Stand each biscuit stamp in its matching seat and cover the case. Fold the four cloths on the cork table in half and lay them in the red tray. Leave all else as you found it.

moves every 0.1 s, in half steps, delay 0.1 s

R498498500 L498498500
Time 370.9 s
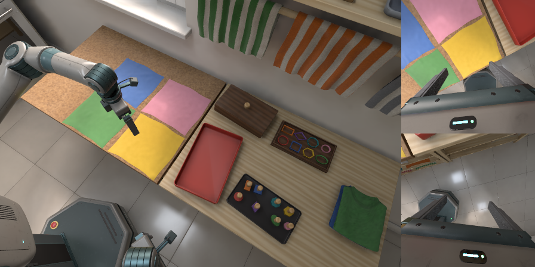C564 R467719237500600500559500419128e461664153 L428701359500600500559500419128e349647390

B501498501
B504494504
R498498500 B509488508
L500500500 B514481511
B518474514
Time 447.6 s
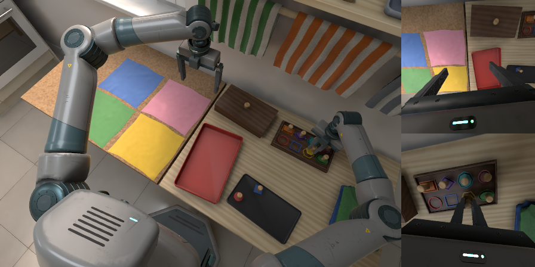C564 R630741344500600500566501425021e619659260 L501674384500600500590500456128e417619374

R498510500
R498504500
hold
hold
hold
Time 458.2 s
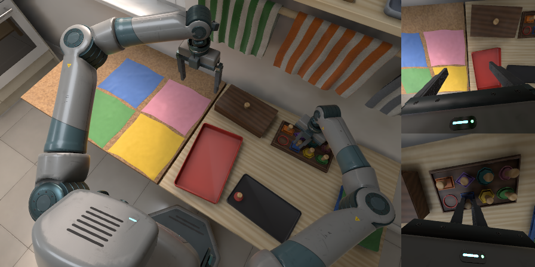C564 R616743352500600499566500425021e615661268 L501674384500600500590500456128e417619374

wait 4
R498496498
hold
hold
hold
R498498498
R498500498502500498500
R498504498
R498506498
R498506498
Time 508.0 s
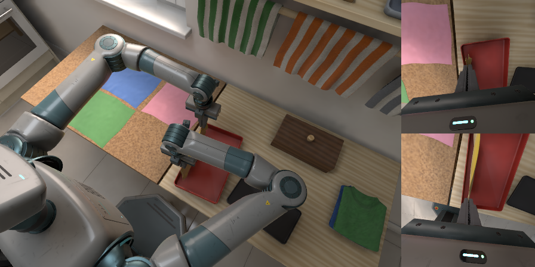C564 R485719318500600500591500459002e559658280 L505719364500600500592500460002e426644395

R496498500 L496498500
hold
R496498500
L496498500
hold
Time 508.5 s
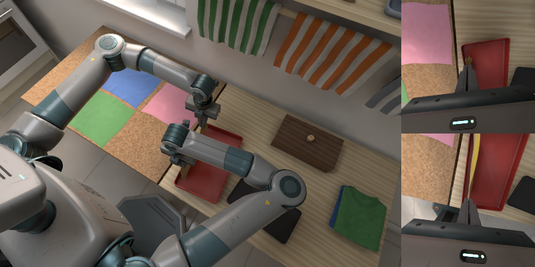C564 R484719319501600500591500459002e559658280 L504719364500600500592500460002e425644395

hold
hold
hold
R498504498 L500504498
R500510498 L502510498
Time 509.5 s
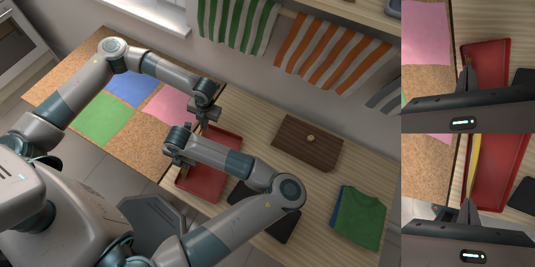C564 R486723318500600500592500460002e560661278 L506723363500600500592500460002e427647394

R529518484 L529518484
R529518486 L529518484e529510480
R527520486 L527520486
R527520486 L527520486
R527522486 L525522486
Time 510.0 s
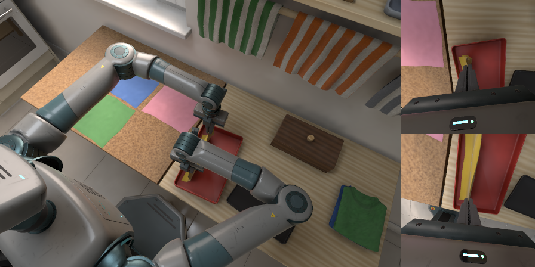C564 R493728315500600500592500460002e563664270 L513727360500600500592500460002e434649390

R527522488 L527522488
R525522488 L527522486
R525524488 L525522488
R525524488 L523524488
R525524488 L523524488
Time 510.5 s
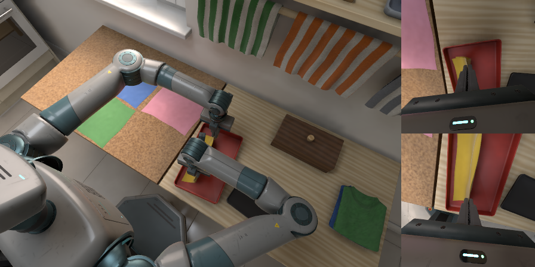C564 R499733312500600500592500460002e566667262 L519732357500600500592500460002e439653385

R523524488 L525524488
R523524488 L525524488
R521524487 L523524488
R519520491 L517520489
R513514493 L513512493
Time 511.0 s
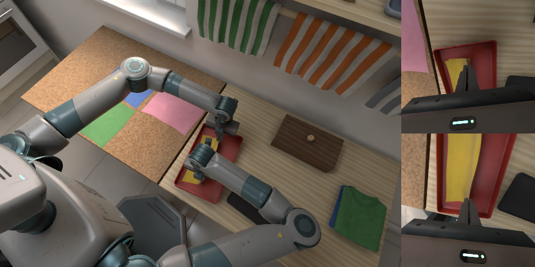C564 R504738310500600500592500460002e568669255 L524738355499600500592500460002e445657381

hold
hold
hold
hold
R502502498 L500504498
R506506496 L504508496
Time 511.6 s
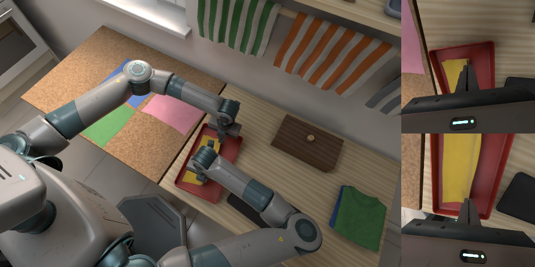C564 R506740309500600500592500460002e568670252 L526740354500600500592500460002e446658379

R513514493 L511516493
R517520491 L517520491
R519524489 L519524489
R521524489500500500500 L519524489
R521524489 L519524489
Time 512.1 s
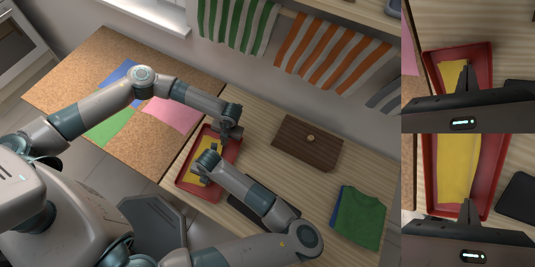C564 R510744308500600500592500460002e569672249 L530744352500600500592500460002e449661376

R521524489 L519524489500500498500e524516474
R521524487500500500500 L521526489e524514472
R521524489 L521524489
R517520491 L517518491
R510514495 L511512493
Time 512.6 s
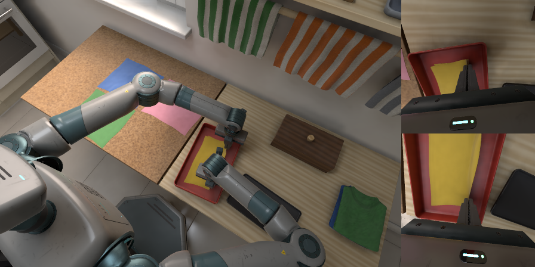C564 R515750305500600500591500460002e570673242 L534750350500600500591500460002e453664371

hold
hold
hold
hold
R498498498500500500522 L498498500500500500522
hold
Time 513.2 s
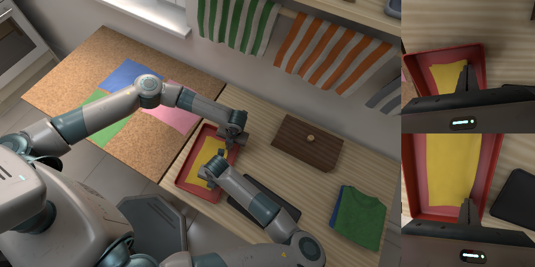C564 R516751305500600500591500460002e570674241 L536751350500600500591500460002e454665369

hold
hold
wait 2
R498480500 L498482498
R498460500 L498460498
R500428500 L498430498
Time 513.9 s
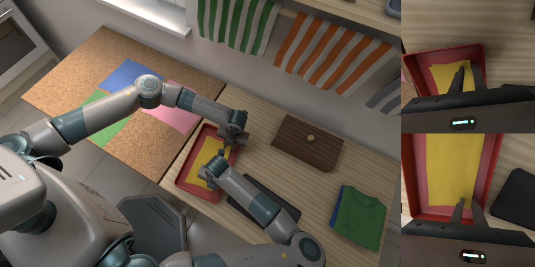C564 R516751305500600500591500460024e570674240 L536751350500600500591500460024e454665369

R496406504e509444513 L496408504
R482406527 L486408523500502500500
R464424552500502500500 L471420546
R446456576498504500500 L455450571500504500500e456468549
R437480590498504500526 L444476586500504500526e444482556
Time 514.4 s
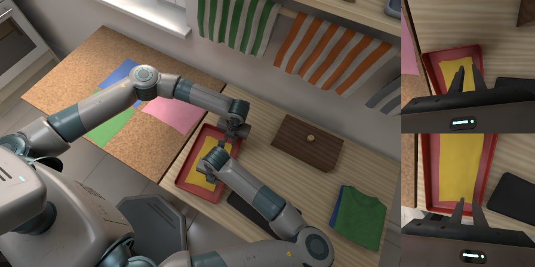C564 R514734308500600501591501459024e571664246 L534735353500600500591500459024e452656374

R433494595500504500500 L439494594498504500500e442494556
R431498597500504500500 L437498594498504502500
R431500597502506500500 L437500594500504502500
R431500597 L437498594500506500500
R431500597502506500500 L437500596
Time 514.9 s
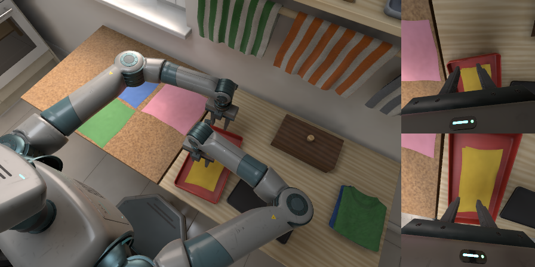C564 R500732328500600499590500456050e563665271 L522732372500600500590500456050e439653386

R431498597 L437500596500504500500e441500540
R431498597502504500500 L437500596500504500500e443498536
R431498595502504498500 L439498594502506500500
R431500595502504498500 L437498594
R431500595502506500500 L439500594502504502500
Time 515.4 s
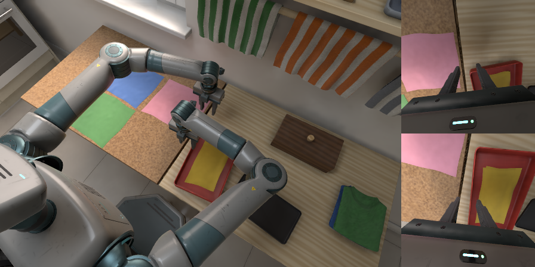C564 R486732349500600499588500453050e549666293 L509732393501600499588499453050e424653395

R433500597 L437500596500504502500
R433500597502504500500 L439500594e457502519
R433500597502504500500 L439500594500506500500e457498519
R433500595502504500500 L439498594
R433500595502506500500 L439500594502506500500
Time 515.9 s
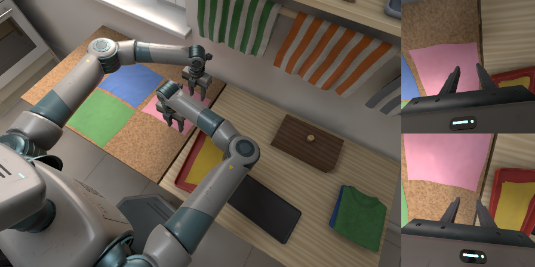C564 R472733370500600499587500450050e531665310 L497733413500600499587500450050e413653401

R435502594 L441502592
R442522584504504498500 L448524581502504500500
R453546569 L455546565
R471556542 L473554538
R487550519502502500500 L489546517
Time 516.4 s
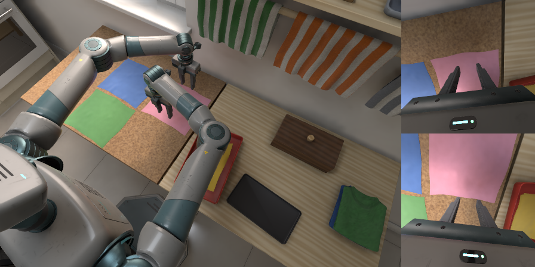C564 R458736389500600499585499447050e510666323 L484737432500600499585500447050e405656403

R500530504 L498528504
hold
hold
hold
R500498498
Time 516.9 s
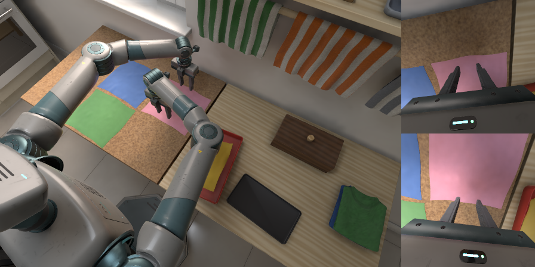C564 R457743392500600500585500447050e507670324 L483743435500600500585500447050e405659403

hold
L500498494
R502498496
hold
hold
hold
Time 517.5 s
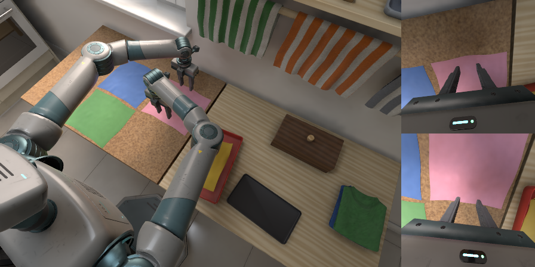C564 R457743392500600500585500447050e507670324 L483743434500600500585500447050e405659403

R500504498 L500504498
R500512500 L502512498500502500500e519506493
R500524500 L502524498
R500532502 L502532500
R500540502 L500538500
R500540502 L500538502
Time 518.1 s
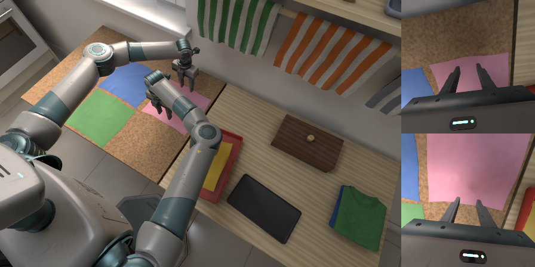C564 R457747393500600500585500447050e506671323 L483747435500600500584500446050e406661402

R500532500 L500532500500500500500
R500522500 L500520498
R500510498 L500510498
hold
hold
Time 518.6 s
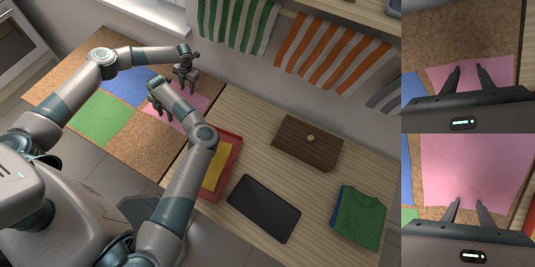C564 R457753393500600500585500447050e504675323 L484753435500600500584500446050e408665401

hold
hold
R500500498 L498500496
R500502498 L498502496
R500504496 L498504496
R500504496 L500504498
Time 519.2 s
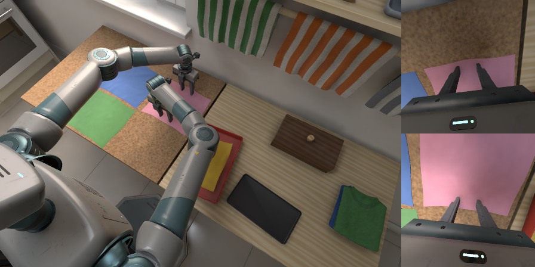C564 R457754393500600500585500447050e504675323 L483754435500600500584500446050e408665401

R500506496
hold
hold
R500504498
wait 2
R500504496500500500494 L500504498500500500494
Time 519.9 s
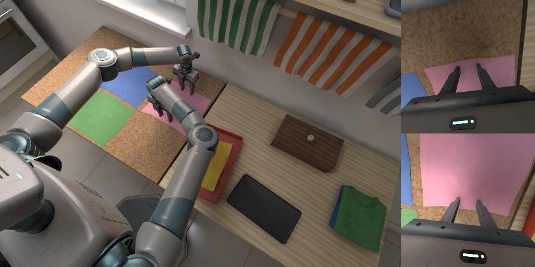C564 R457754393500600500585500447050e504675323 L483754435500600500584500446050e408665401

hold
L498504496
hold
R500504496500500500494 L498504496500500500494
hold
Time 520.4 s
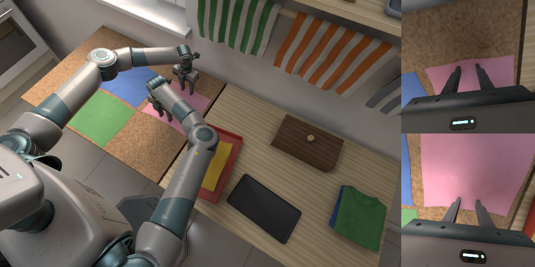C564 R457754393500600500585500447040e504675323 L483754435500600500584500446040e408665401

R500502498500500500494 L498502498500500502494
hold
R500504498500500500495 L500504498500500502495
L500504498500500500500
R500504496500500500494 L498504498500500500494
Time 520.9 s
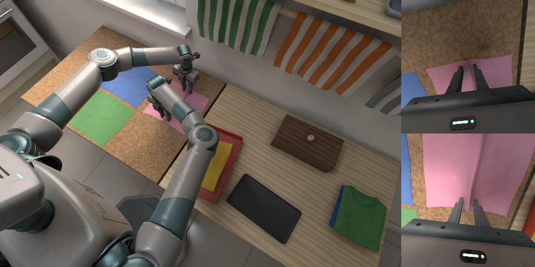C564 R457754393500600500585500447030e504675323 L484754435500600500584500446030e408665401

hold
R502504496500500500494 L498504498500500500495
hold
R502504498500500500495 L498504496500500500494
hold
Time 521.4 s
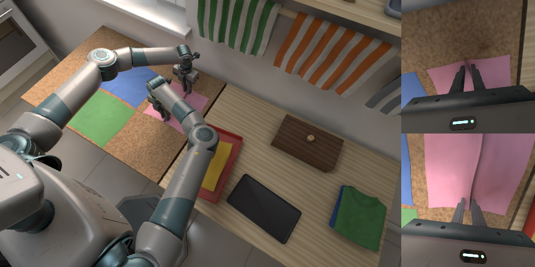C564 R457754393500600500585500447015e504675323 L483754435500600500584500446015e408665401

R500504498500500500494 L498504496500500502495
hold
R500502498502500500497 L500504498500500502497
hold
R498504498 L498504498498500500495
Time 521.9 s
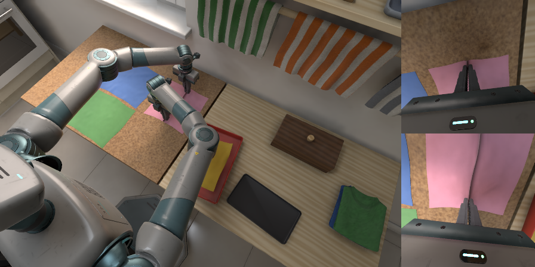C564 R457754393500600500585500447004e504675323 L484754435500600500584500446004e408665401

hold
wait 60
R500498498500500500500
hold
R500498498500500500495
hold
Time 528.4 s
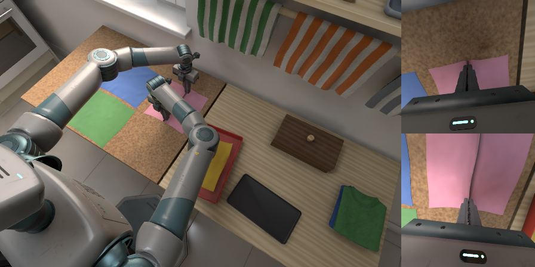C564 R457754393500600500585500447003e504675323 L483754435500600499584499446002e408666401

hold
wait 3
R500498498500500500510
R500498498500500500507
hold
hold
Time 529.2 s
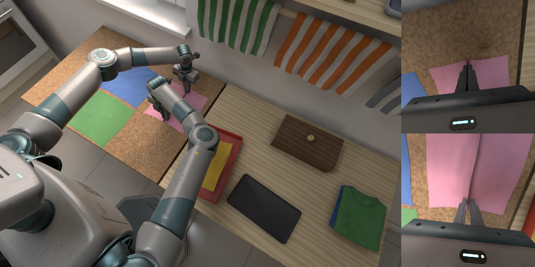C564 R457754393500600500585500447009e504675323 L483754435500600499584500446002e408666401

R500498498500500500497
hold
R500500498500500500506
hold
hold
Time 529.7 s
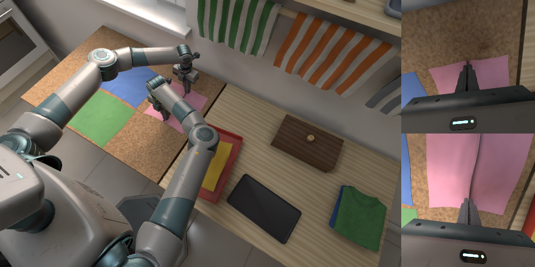C564 R457754393500600500585500447007e504675323 L483754435500600499584500446002e408666401

hold
R502498498500500500495
hold
hold
hold
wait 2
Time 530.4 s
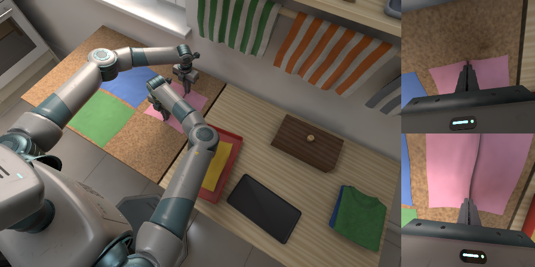C564 R457754393500600500585500447002e504675323 L483754435500600499584500446002e408666401

R498490498 L498492498
R498480498502502500500 L498480498502498502500
R498458498 L498456498
R498440496 L500436496
R500426496 L500424496
R500422498 L498422496
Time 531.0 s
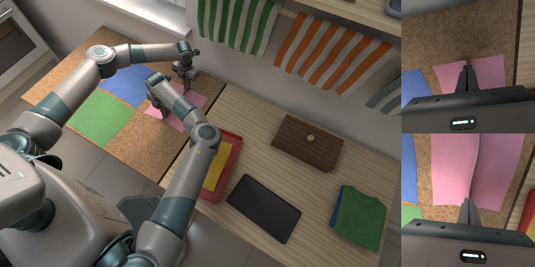C564 R457747393500600501584500446002e505672323 L483747435499600500585501447002e407662402

R500424498 L498422498
R500422498 L500422496e498458502
R500424496 L500422496
R502422496 L500420496
R500422496 L500422496
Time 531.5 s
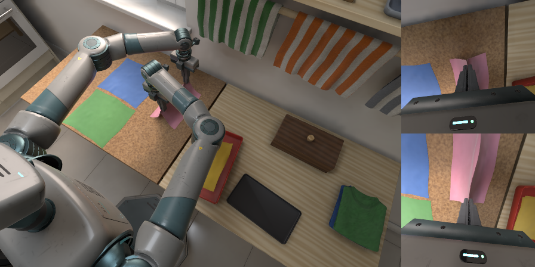C564 R457731393500600501584500446002e507663324 L483731435499600500585501447002e405654404

R500424494 L498422496500500500500
R501428484 L501428486
R506436470500498500500 L502434472
R512450451500496500500 L507450452500498500500e502474500
R515468435e548496477 L508466438500496500500e496478500
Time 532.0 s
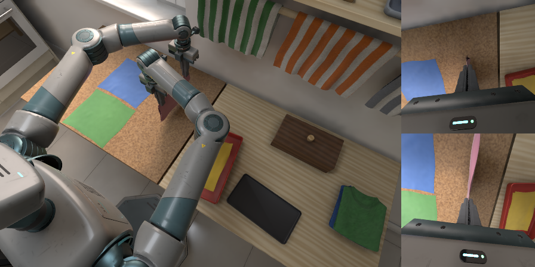C564 R457716391500600501585500447002e510653324 L483716433500600500585500447002e403646404

R517482425500496500500 L511482429500496500500
R516492423498496502500 L509492424500496500500
R516492423498494502500 L509492426498496500500
R516494421 L509494424498494500500
R516494421498496500500 L509494424
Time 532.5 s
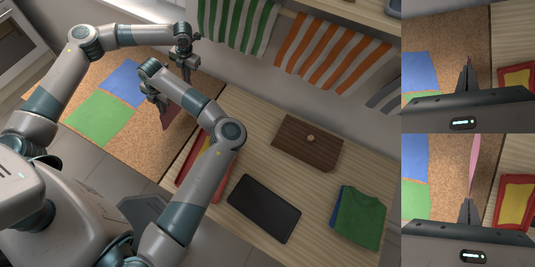C564 R461713376500600501586501450002e522653318 L486713418500600501586501450002e401642404

R518494421498496500500 L509494424500496500500
R518494421498496500500 L509494424500496500500
R518494421498494500500 L509494424500494500500
R518496421 L511494425
R518496421498496500500 L511494425498496502500e525492492
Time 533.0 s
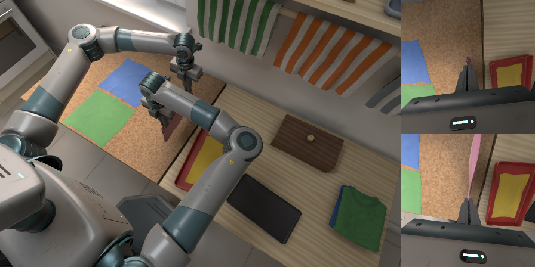C564 R465712360500600501588501453002e532653311 L488712403500600501588500453002e402642404

R518496421498496500500 L511494427498496502500
R516494421500494500500 L509494426
R516494421 L509494424500496500500
R516494421498496500500 L509494424500494500500
R518494421498496500500 L509492424
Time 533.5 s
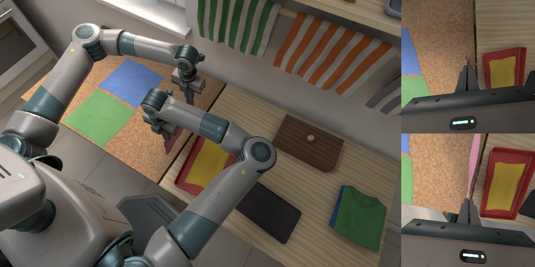C564 R468711343500600502589501455002e541654303 L490711387499600501590501455002e406640403

R518494421498494500500 L509494426500494500500
R522494423 L513494427
R525496426498494500500 L519496429500496500500
R535498432 L531496436
R546500441 L542500441498498500500e558496474
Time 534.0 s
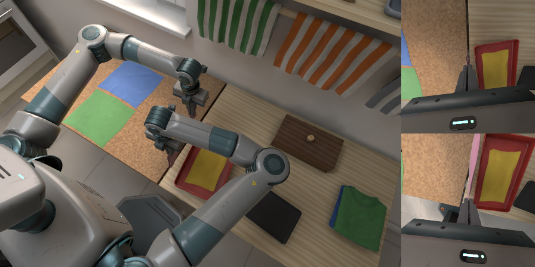C564 R473710327500600501591500459002e549654295 L493710372499600501591501459002e413639400

R556504452 L556504452e562500470
R561510460 L561510460
R552526470 L554526472
R542540479500500500500 L542540479
R523544488 L523542488
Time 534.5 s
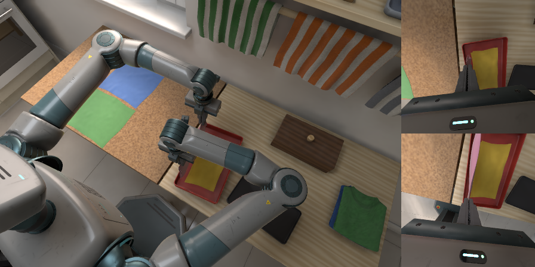C564 R485713318500600500591501459002e558656281 L505713363499600500591501459002e425640394

R511536493 L510534495
L502520498
R498508498 L498508500
hold
hold
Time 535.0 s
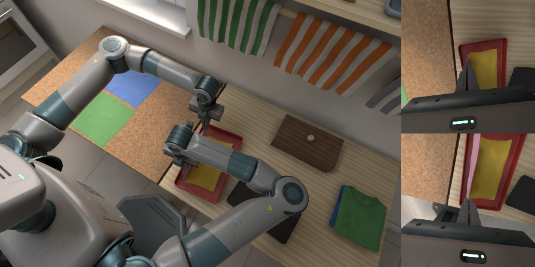C564 R487719317500600500591501459002e561661277 L507719362499600500591501459002e428644393

R498498500
hold
hold
hold
R496498500 L496498500
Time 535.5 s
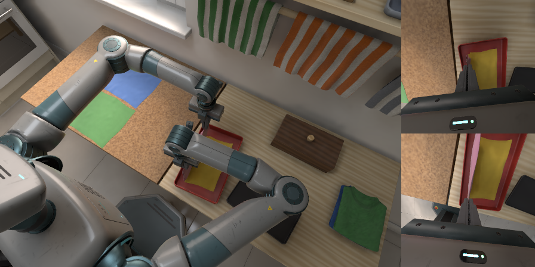C564 R487719317500600500591501459002e561661277 L507719362499600500591501459002e428644393

R496498502
hold
hold
hold
hold
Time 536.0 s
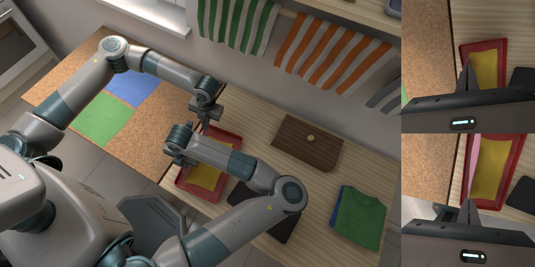C564 R487719318500600500591501459002e560661277 L507719363499600500591501459002e428644393

hold
hold
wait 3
R500504496 L500504498
R504510494 L504510496500498498500
R513518491 L510518495
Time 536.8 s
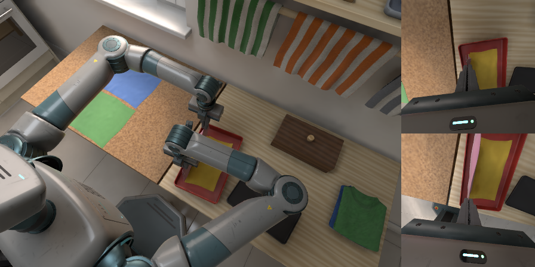C564 R487719318500600501591501459002e560661277 L507719362499600500591501459002e428644393

R519524489500498498500 L517522491
R525524488 L523524488
R527522486 L527522486
R529520486500500500500 L529520486
R529522484 L529520486
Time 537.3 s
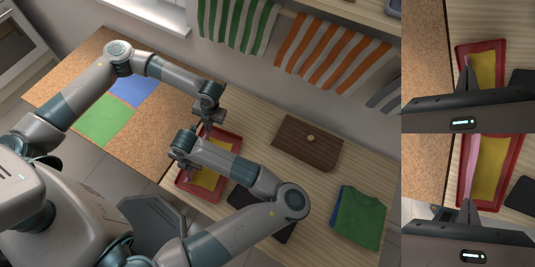C564 R491724316500600500592500460002e563664272 L511724361500600500592500460002e432648391

R527522486 L529522486
R527524486 L529522486
R527524486 L527522486
R527524486 L527522486502500498500
R527524486 L525524486
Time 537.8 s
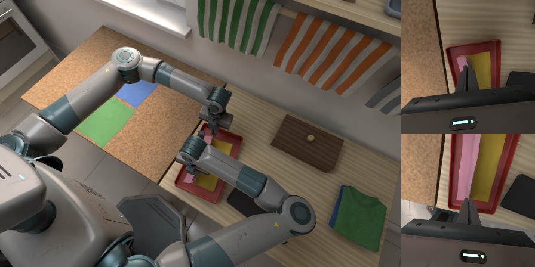C564 R498729313500600500592500460002e566667263 L518729358500600500592500460002e438651387

R525524488 L525526486
R525526488 L525526488
R525526488 L525526488e530518474
R525526488 L525526488e528516474
R523526488 L523528488e528518474
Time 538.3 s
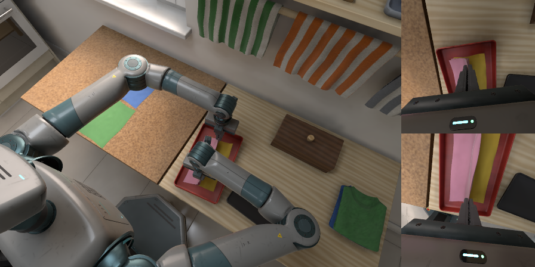C564 R504735310500600500592500460002e568670255 L524735355500600501592500460002e444655382

R523528488 L523528488e526522474
R523528488 L523528490e526522474
R523528488 L523528490
R521530487 L521528489
R521530489 L521528487
